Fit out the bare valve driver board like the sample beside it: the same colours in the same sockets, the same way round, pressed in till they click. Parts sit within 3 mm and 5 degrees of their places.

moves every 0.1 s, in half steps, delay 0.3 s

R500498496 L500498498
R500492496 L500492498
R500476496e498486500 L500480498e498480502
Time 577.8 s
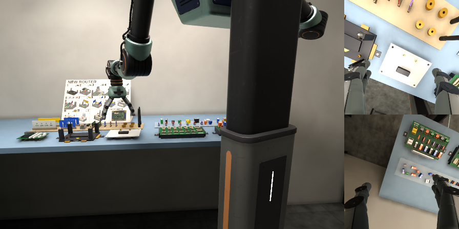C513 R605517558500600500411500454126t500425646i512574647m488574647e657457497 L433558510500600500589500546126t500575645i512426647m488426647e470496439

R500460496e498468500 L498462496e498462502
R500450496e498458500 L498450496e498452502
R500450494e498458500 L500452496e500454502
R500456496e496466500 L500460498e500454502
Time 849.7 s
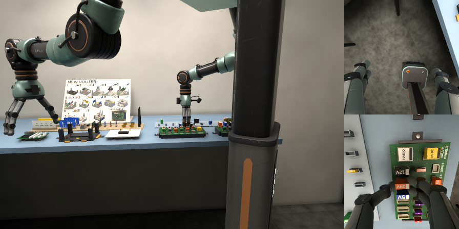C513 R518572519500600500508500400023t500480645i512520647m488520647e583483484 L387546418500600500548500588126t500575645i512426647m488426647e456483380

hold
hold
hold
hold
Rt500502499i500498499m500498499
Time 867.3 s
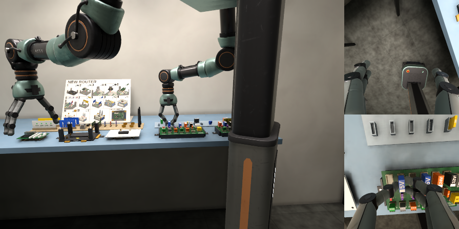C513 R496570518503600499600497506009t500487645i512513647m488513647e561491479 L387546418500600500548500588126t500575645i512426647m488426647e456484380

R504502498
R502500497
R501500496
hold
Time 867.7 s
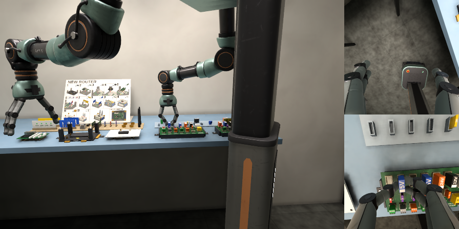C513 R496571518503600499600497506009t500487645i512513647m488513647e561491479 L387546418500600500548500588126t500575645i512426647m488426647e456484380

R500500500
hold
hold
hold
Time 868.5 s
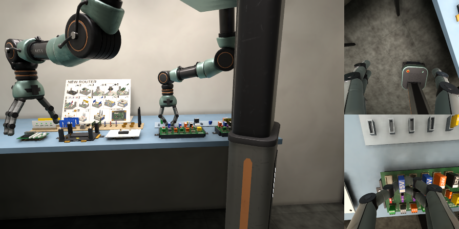C513 R496572518503600499600497506009t500487645i512513647m488513647e560491479 L387546418500600500548500588126t500575645i512426647m488426647e456484380

hold
hold
Rt500503499i500497499m500498499
Rt500501500i500501500m500501500
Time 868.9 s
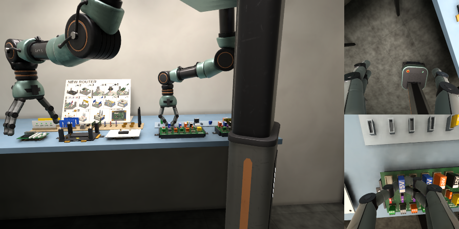C513 R496572518503600499600497506009t500487645i512513647m488513646e560491479 L387546418500600500548500588126t500575645i512426647m488426647e456484380

Rt500499500i500502500m500502500
Rt500497500i500503500m500503500
Rt500496500i500504500m500504500
hold
Rt500497500i500503500
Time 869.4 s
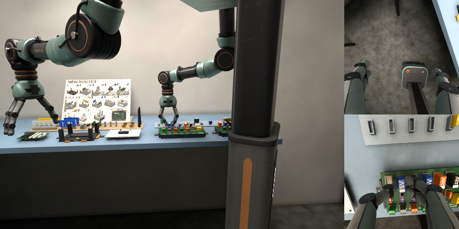C513 R496572518503600499600497506012t500486645i512514647m488515647e560491479 L387546418500600500548500588126t500575645i512426647m488426647e456484380

hold
R501494498500500503500t500498500
R501488498
R503482500502500504500
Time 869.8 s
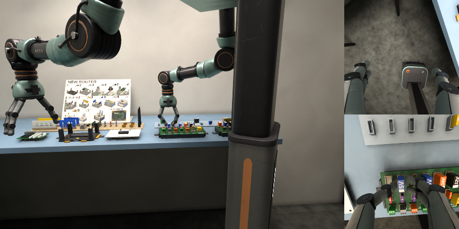C513 R496572518503600499600497506019t500482645i512518647m488518647e560491479 L387546418500600500548500588126t500575645i512426647m488426647e456484380

R504478498504500505500
R510478497
R517484498
R523492500502500501500
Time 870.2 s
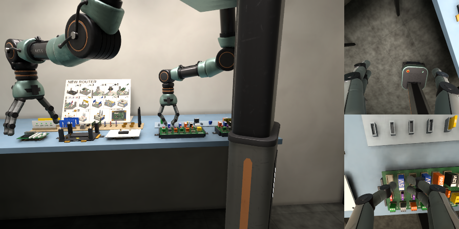C513 R497569518500600500600500506021t500481645i512518647m488518647e563491479 L387546418500600500548500588126t500575645i512426647m488426647e456484380

R524498501
R520502500
R510504500
R506510499
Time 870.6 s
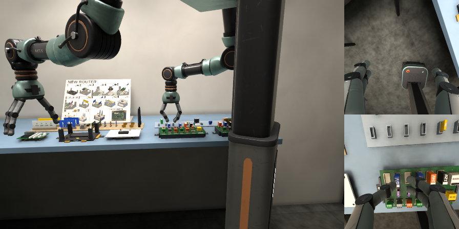C513 R500567518499600501600500506021t500481645i512518647m488518647e569490480 L387546418500600500548500588126t500575645i512426647m488426647e456484380

R504516498
R502520497
R507528498t500498501
R510532497t500496503
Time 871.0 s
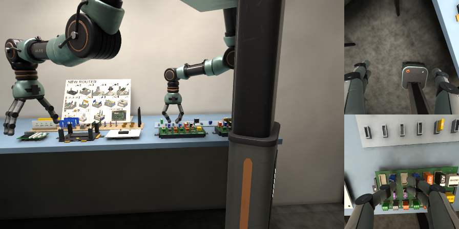C513 R501568518499600501600501506019t500482644i512518647m488518647e569489480 L387546418500600500548500588126t500575645i512426647m488426647e456483380

R511532498t500493505
Rt500489506
R514526498t500486507
R514518498t500484508
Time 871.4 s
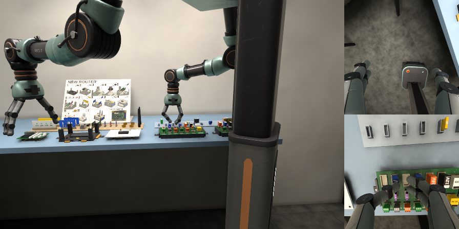C513 R501570518497600502600503506012t500489641i512518647m488518647e569489480 L387546417500600500548500588126t500575645i512426647m488426647e456483380

R511506498t500482509
R510500497t500481508
Rt500482506
Rt500486504
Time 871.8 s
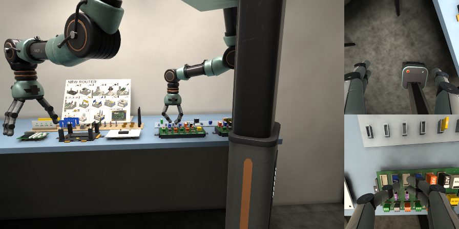C513 R501569518498600501600502506015t500486643i512518647m488518647e569489480 L387546418500600500548500588126t500575645i512426647m488426647e456483380

R504510498
Rt500492502
Rt500494501
R504506498t500496500
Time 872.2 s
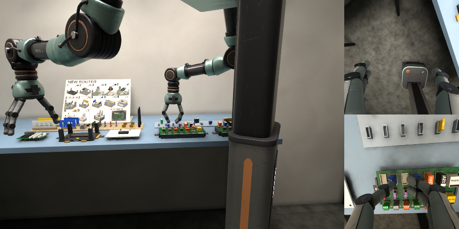C513 R501568518498600501600502506026t500475648i512518647m488518647e570489480 L387546418500600500548500588126t500575645i512426647m488426647e456483380

R504500498t500498500
R503496500t500500499
R503494500t500502500
R501492498t500506499
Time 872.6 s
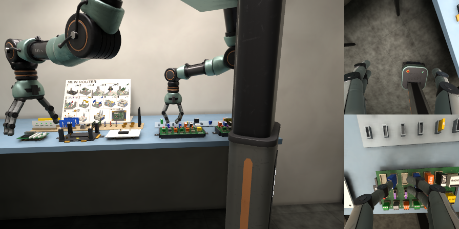C513 R502568518498600501600502506029t500473648i512518647m488518647e570489480 L387546418500600500548500588126t500575645i512426647m488426647e456483380

Rt500507498
Rt500506498
hold
hold
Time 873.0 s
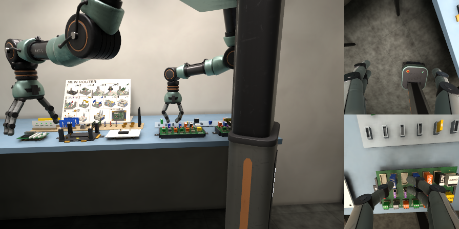C513 R502567518499600501600501506025t500477647i512518647m488518647e570489480 L387546418500600500548500588126t500575645i512426647m488426647e456484380

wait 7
R501502498
R501506498
R501514498
R504520498
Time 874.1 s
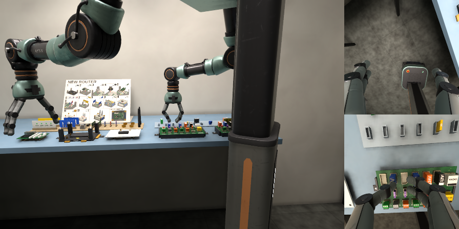C513 R502567518499600501600501506021t500480646i512518647m488518647e570489480 L387546418500600500548500588126t500575645i512426647m488426647e456484380

R507530498
R511540498
R511542498t500495503
R514540498t500493505
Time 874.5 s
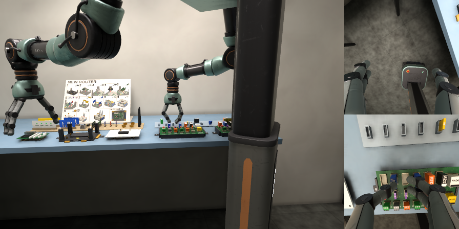C513 R501569518498600502600502506018t500483644i512518647m488518647e569489480 L387546418500600500548500588126t500575645i512426647m488426647e456483380

R517538501t500490507
R522538504t500487508
R525538504t500485509
R528538503t500483509
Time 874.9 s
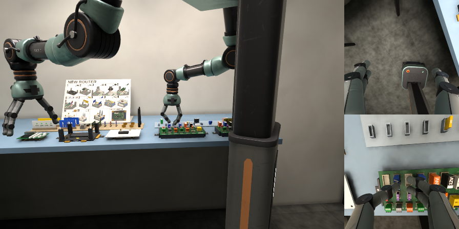C513 R499570518496600502600504506013t500489640i512518647m488518647e568490480 L386546417500600500548500588126t500575645i512426647m488426647e456483380

R529538502t500481509
R527540501t500481509
R522542497t500481508
R519542495t500481508
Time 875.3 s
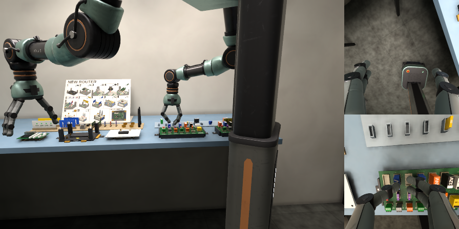C513 R500569518495600502600505506015t500487642i512518647m488518647e569489480 L387546417500600500548500588126t500575645i512426647m488426647e456483380

R516544495t500481507
R514544495t500480507
R515544496t500479507
R517544498
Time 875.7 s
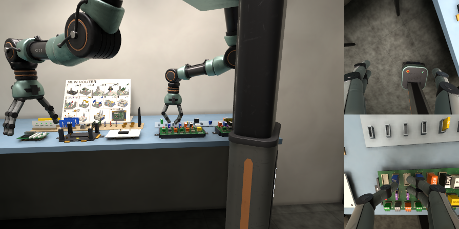C513 R500569518495600502600505506017t500484644i512518647m488518647e570489480 L387546417500600500548500587126t500575645i512426647m488426647e456483380

R517540501
R516534499t500478507
R513522500
R511510498t500479506
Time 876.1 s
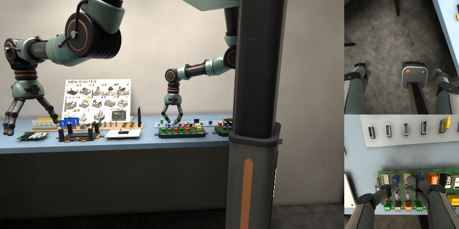C513 R500569518495600502600505506018t500484644i512518647m488518647e570489480 L387546417500600500548500588126t500575645i512426647m488426647e456483380

R507508498
R501510498t500483504
Rt500485503
Rt500487502
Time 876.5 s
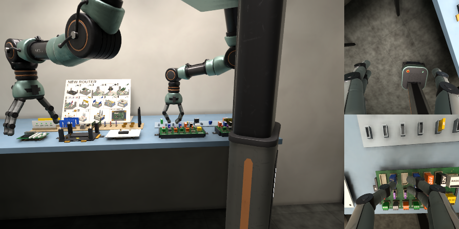C513 R502568518498600501600502506023t500478647i512518647m488518647e570489480 L387546418500600500548500588126t500575645i512426647m488426647e456484380

R498510499t500488502
R498498499
R503486500500500497500t500489502
R518484509500490497500t500500499
